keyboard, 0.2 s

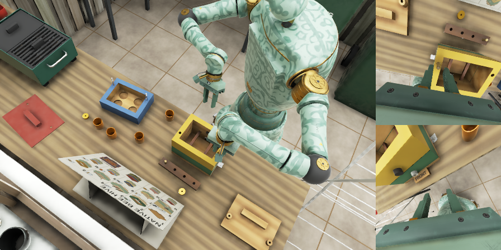R 168 1071 682, -3 91 -42, -63 31 71, 41. L 186 988 411, 0 100 0, -84 0 54, 24. Base. Camera 1175, 6 88 47, 100 -7 0

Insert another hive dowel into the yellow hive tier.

-
